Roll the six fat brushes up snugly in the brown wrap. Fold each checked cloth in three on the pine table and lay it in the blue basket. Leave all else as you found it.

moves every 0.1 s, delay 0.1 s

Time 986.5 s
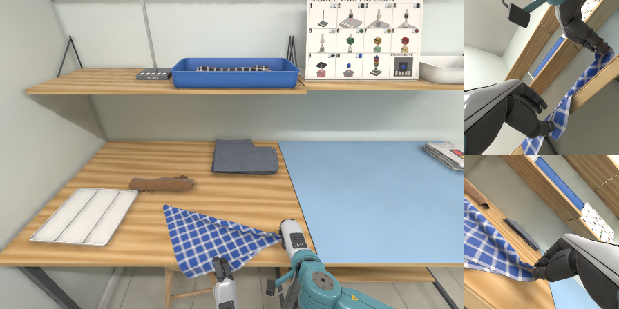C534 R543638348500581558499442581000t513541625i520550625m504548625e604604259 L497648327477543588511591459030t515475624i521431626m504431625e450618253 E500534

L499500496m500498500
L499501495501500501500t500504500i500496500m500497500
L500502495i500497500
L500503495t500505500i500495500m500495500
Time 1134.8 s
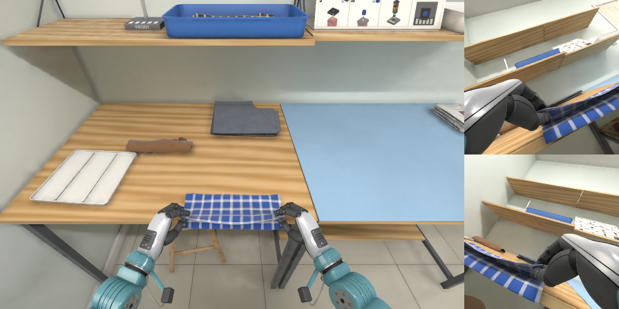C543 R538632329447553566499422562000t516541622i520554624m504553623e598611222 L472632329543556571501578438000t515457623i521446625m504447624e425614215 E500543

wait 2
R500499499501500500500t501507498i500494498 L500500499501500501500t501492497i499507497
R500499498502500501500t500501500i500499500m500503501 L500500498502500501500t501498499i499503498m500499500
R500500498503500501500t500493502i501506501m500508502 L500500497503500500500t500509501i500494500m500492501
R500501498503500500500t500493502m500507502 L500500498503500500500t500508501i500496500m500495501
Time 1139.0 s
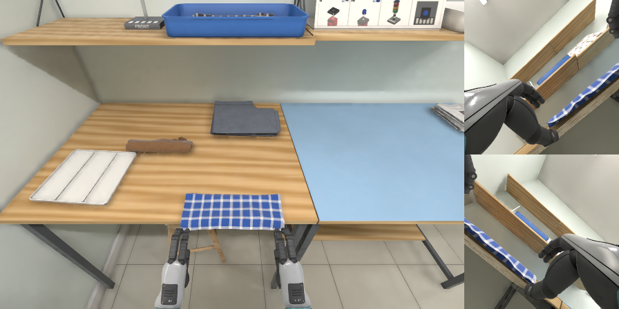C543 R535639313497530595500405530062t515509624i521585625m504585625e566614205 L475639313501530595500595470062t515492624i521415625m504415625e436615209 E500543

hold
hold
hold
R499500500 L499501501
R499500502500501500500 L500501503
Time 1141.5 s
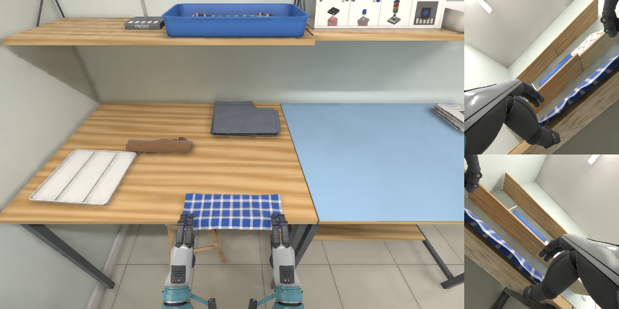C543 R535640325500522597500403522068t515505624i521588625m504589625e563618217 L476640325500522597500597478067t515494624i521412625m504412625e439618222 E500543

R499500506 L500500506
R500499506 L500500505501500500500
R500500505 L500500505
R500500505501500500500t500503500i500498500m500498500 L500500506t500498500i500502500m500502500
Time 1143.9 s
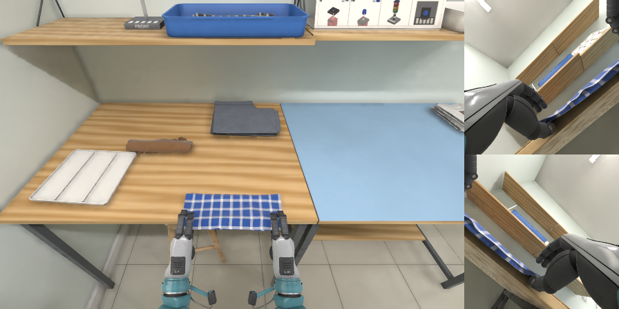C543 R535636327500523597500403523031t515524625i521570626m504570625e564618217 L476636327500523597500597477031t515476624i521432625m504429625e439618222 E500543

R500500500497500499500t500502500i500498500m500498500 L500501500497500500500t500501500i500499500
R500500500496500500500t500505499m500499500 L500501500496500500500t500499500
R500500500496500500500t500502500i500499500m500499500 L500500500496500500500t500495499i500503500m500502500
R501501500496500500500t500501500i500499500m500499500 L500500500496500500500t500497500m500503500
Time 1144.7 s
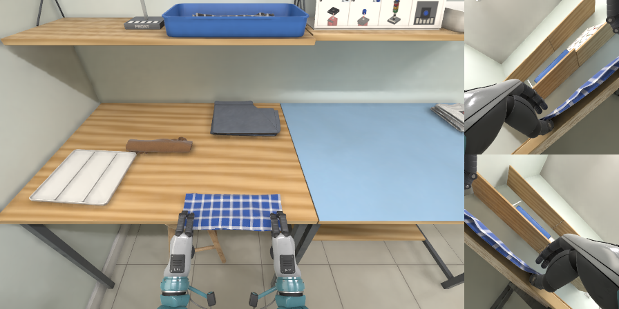C543 R535637327500534594499406534023t515529624i521566625m504566625e563617213 L476637327500534594500594466021t515471624i521436625m504434625e439617217 E500543

R500501500495500500500t500504500i500495500m500495500 L500500500495500500500t500496500i500504500m500504500
R500500500496500500500t500504500i500495500m500495500 L500500499496500500500i500504500m500505500
R500499499496500500500t500504500i500495500m500495500 L500500499496500500500t500497500i500504500m500505500
R500500499496500500500t500504500i500495500m500495500 L500500500496500500500t500497500i500504500m500505500
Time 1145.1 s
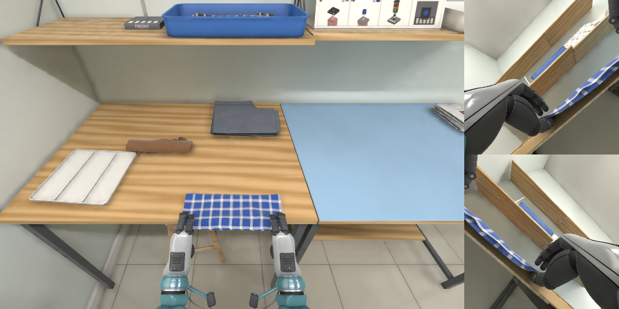C543 R535637327500540592499408540011t515534624i521560625m504560625e561616211 L476638327500540592500592460012t516468624i521441625m504440625e441617215 E500543

R500499500496500500500t500504500i500495500m500495500 L500499501496500500500t500497500i500504500m500505500
Rt500504500i500495500m500495500e502499499 L500499500t500497500i500505500m500505500
Rt500504500i500495500m500495500 Lt499497500i500505500m500505500
Rt500505500i500494500m500495500 Lt499497500i500505500m500505500
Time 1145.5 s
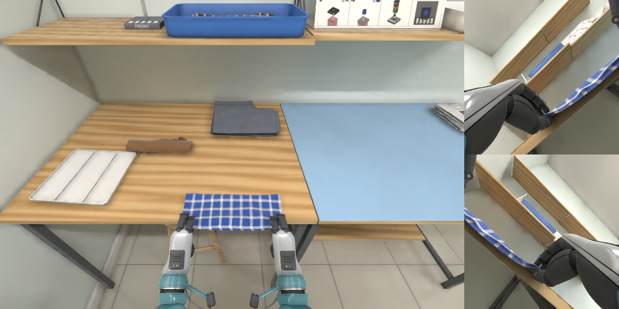C543 R535637327500543590499410543002t516538625i521555626m504555625e561616210 L476637327500543590500590457004t516465624i521446625m504445625e442617213 E500543

Rt500505500i500494499m500494500 Lt500497500i500505499m500505500
Rt500507499i500492498m500494499 Lt500496500i500506499m500506500
Ri499494498m500497498 Lt500494500
Rt500514495i498490496m501496497 Lt500496499i499502499m500502498
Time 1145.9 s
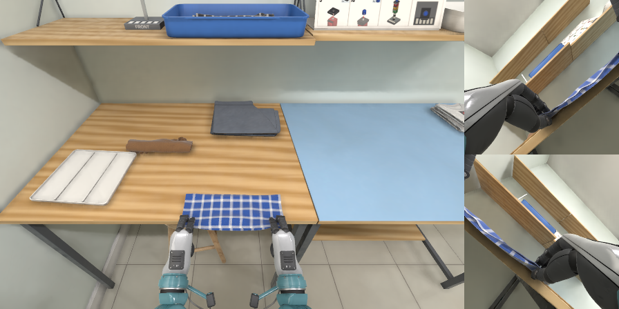C543 R535637327500543590499410543000t516537626i522552626m504551626e561616210 L476637327500543590500590457001t515465625i522449626m504449627e442617213 E500543

Rt501520493i498487495m501494497 Lt501489497i499507498m500505497
Rt502521493i498487495m501493497 Lt501483494i499511496m500508496
Lt502481493i499513495
Lt502482494
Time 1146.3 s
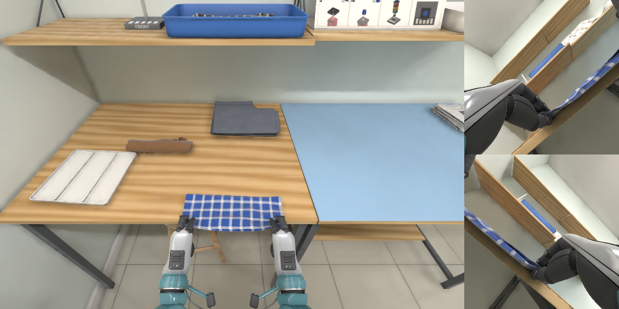C543 R535637327500543590499410543000t514536626i519551626m505551626e561616210 L476637327500543590500590457000t516464625i523450626m503451626e442617213 E500543

hold
Lm501507497
Lt501481494
Le491501505
Le482501511
Lm501508496e478501514
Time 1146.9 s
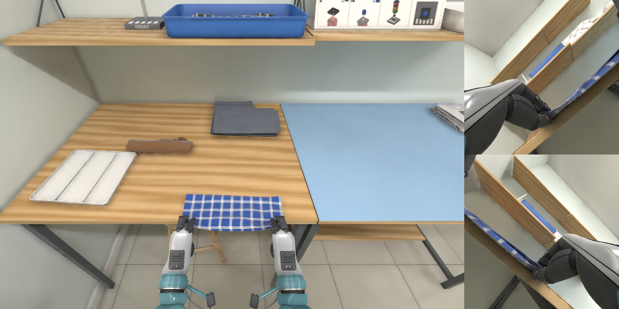C543 R535637327500543590499410543000t514537626i519551626m505551626e561616210 L476637327500543590500590457000t516463625i524450626m503451626e438617215 E500543

Le477500516
Le478499518
Re508501503
R500500501e517502507
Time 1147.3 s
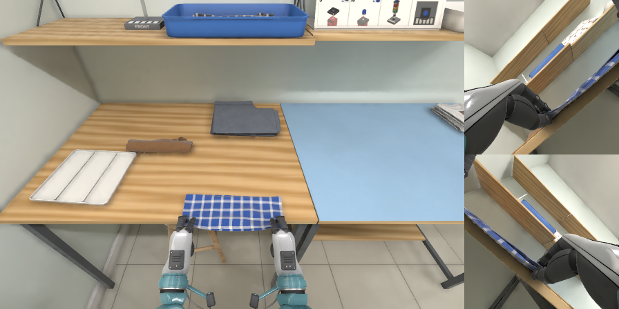C543 R535637327500543590499410543000t514537626i519551626m505551626e563616211 L476637327500543590500590457000t516463625i524450626m503451626e430617221 E500543

Re523503509 Lt501481493
Re525502511
Re525501513
Re526500515
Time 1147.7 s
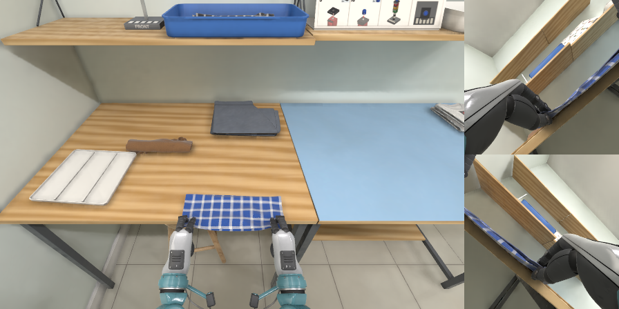C543 R535637327500543590499410543000t514537626i519551626m505551626e573617215 L476637327500543590500590457000t516463625i524450626m503451626e430617221 E500543

Re526500518
R500499501e519499513 L500501501499500500500
R500497501499500500500e508499505 L500498501498500500500e499500500
R500494502498500500500 L500495502497499500500e500500498
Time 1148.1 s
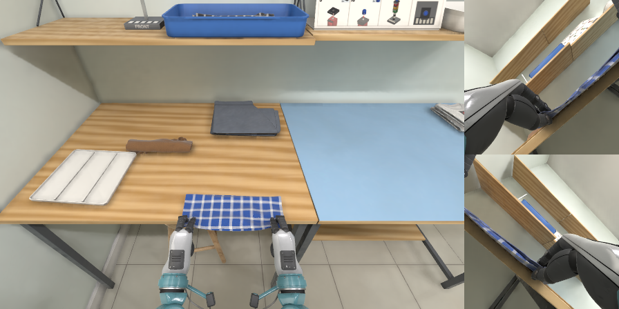C543 R535637327500544590499410544000t514537626i519551626m505551626e580617220 L476637327500544590500590456000t516463625i524450626m503452626e430617221 E500543

R500491504496500500500 L500491503496499500500
R501488505496500500500 L500488505496500500500
R501485506496500500500e495499495 L500486506496500500500i496512495
R501485507495500501500e498500499 L499485507495500500500e506500496
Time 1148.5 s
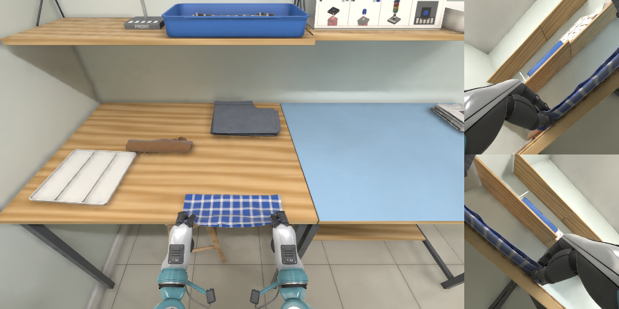C543 R535632329500549587499413549000t514537626i519551626m505551626e578617218 L476632329499549587500587451000t516463625i523450626m503452626e432617219 E500543

R501485507495500501500e500500502 L499485507494500500500e503500499
R500485507495500500500e501501505 L499485507495500500500i498513495e499501504
R500485508495500500500e502501508 L499485507495500500500e500501506
R500486508495500500500e501501508 L499486508495500500500e503501505
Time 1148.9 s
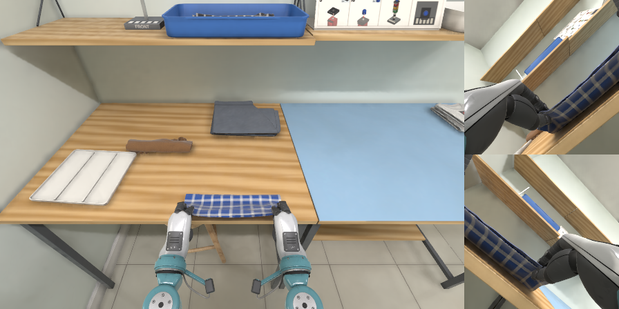C543 R535627332499555584500416555000t514537626i519551626m505551626e579617220 L476627332499555583500583445000t515463625i522450626m503452626e432617220 E500543

R501486508495500499500e499501508 L500485508495500500500m502506497e501501508
R501486508495500499500 L500486508495500500500e497501512
R500485509495500500500 L499487508495500500500
R500485509495500500500 L500486509495500500500e494500517
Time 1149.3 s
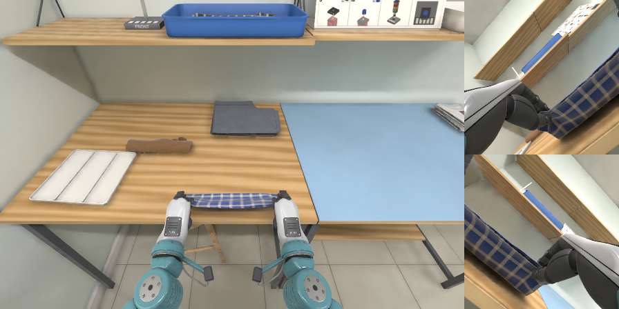C543 R535621335499561579499421561000t514537626i519551626m505551626e579617224 L476621335500562579501579438000t516463625i523450626m504452626e432617224 E500543

R500486508495500500500 L500486508496500500500e492499519
R500487508495500500500 L500486508496500500500
R500486509495500500500 L500487508495500500500
R501486509495500500500 L500486508495500500500
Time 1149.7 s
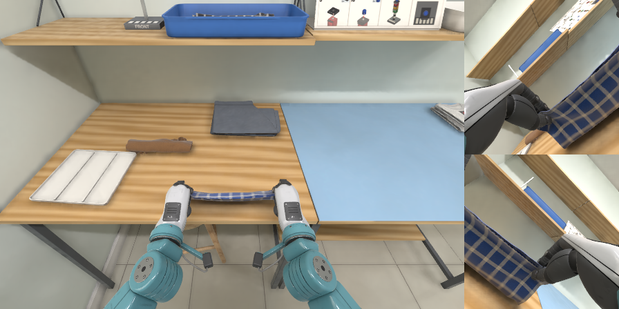C543 R535615339499566575500425566000t514537626i519551626m505551626e580617231 L476615338500567575501575433000t516463625i523450626m504452626e430617232 E500543

R500486508496500500500 L500486508495500501500
R500487508496500500500 L499487508496500500500
R500488507496500500500 L499488508496500500500
R500490506497500500500 L499491506497500500500
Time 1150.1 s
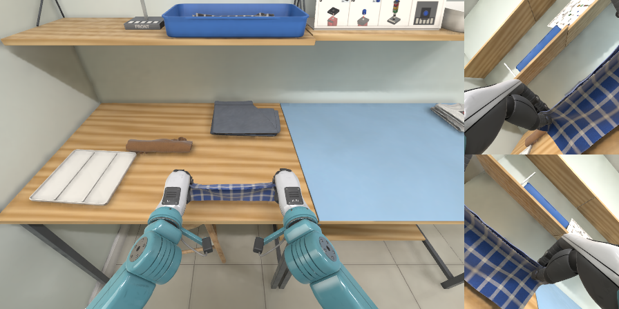C543 R535609342499572570500430572000t514537626i519551626m505551626e581617239 L476609342500572569500569428000t516463625i523450626m504452626e429616240 E500543

R500494504498500500500 L500494504498500500500
R500496502 L500496502
hold
hold
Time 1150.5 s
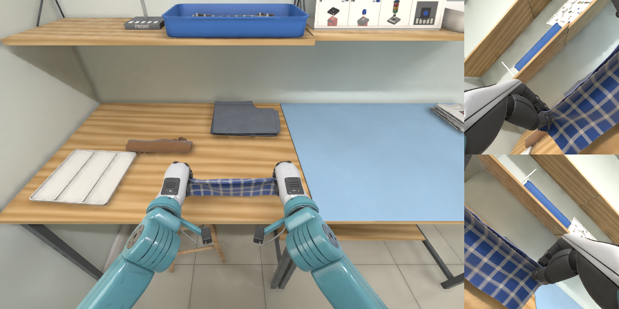C543 R535607343499573568500432573000t514537626i519551626m505551626e581616242 L476608343500574568500568426000t516463625i523450626m504452626e429616242 E500543

hold
hold
hold
hold
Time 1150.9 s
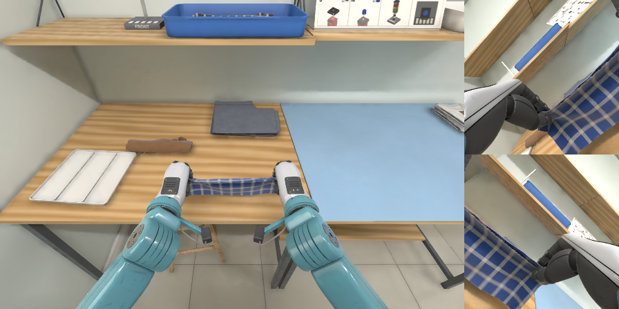C543 R535607343499573568500432573000t514537626i519551626m505551626e581616242 L476607343500573568500568427000t516463625i523450626m504452626e429616242 E500543

hold
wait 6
R501497500 L500497500e498497502
R501492500e509490507 L500492500e492490506
R500487500e514481510 L500487500e488482508
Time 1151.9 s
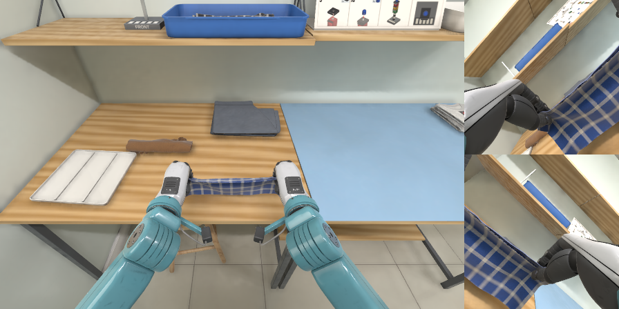C543 R535606344499573568500432573000t514537626i519551626m505551626e582616244 L476607344500573568500568427000t516463625i523450626m504452626e428616244 E500543

R500482500e513475509 L500483500e488476508
R500478499e511472508 L499478500e489473507
R500474499e510471509 L500474499e491472508
R500474500e509472509 L500473500e492472508
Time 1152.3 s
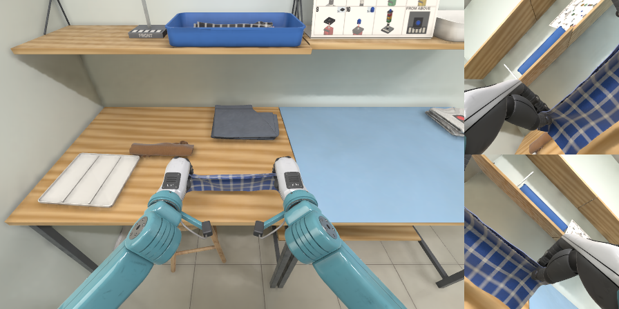C543 R535605347499573568500432573000t514537626i519551626m505551626e587613250 L476606347499573568500568427000t516463625i523450626m504452626e424613251 E500543

R501477501e506473506 L500477500500500500500e494474505
R500479500e505475503 L500479500e496475502
R500479500e504475502 L500479500e496475502
R500479500e504475502 L500479500e496475502
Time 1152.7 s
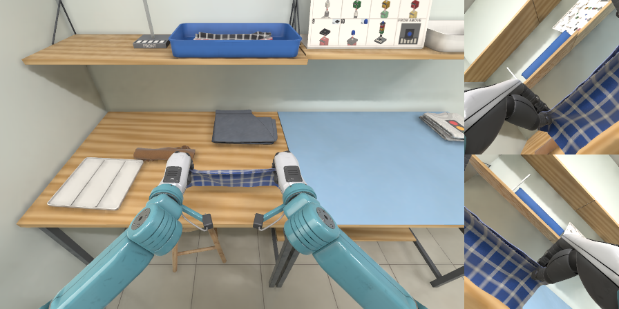C543 R535605350499573568500432573000t514537626i519551626m505551626e590611255 L476605350499573568500568427000t516463625i523450626m504452626e422611255 E500543

R500480500e504475502 L500480500e497476501
R500479500e503475502 L500480500e497476501
R501480500e503476501 L500480500e497476501
R500480500e503476501 L499479500e497476501
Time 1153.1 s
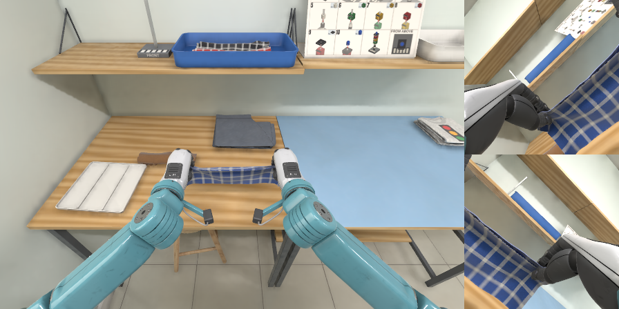C543 R535605353499573568500432573000t514537626i519551626m505551626e591609259 L476605352499573568500568427000t516463625i523450626m504452626e420610259 E500543

R500481500e502476501 L499480500e497476501
R500480500e502476501 L500480500e497476501
R500480500e503476502 L500480500e498476501
R501480500e503476502 L500480500e498476501
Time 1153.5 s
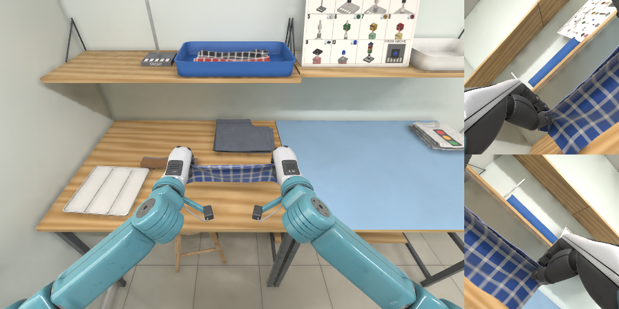C543 R535605355499573568500432573000t514537626i519551626m505551626e592608262 L476606355499573568501568427000t516463625i523450626m504452626e419608261 E500543

R501481500e502476501 L500481500e498476501
R500480500e502476501 L500480500e498476501
R500479500e502475502 L500479500e498476502
R500479500e503475503 L500479500e497476502
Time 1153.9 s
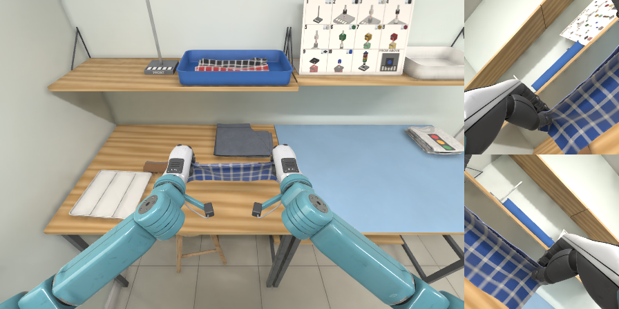C543 R535606357499573568500432573000t514537626i519551626m505551626e593608264 L476606357499573568501568427000t516463625i523450626m504452626e419608264 E500543

R500480500e503476502 L500481500e497476502
R500483500e502477501 L500483500e498477501
R500487500e502478500 L500487500e498478499
R501493500e502485501 L500493500e498485500
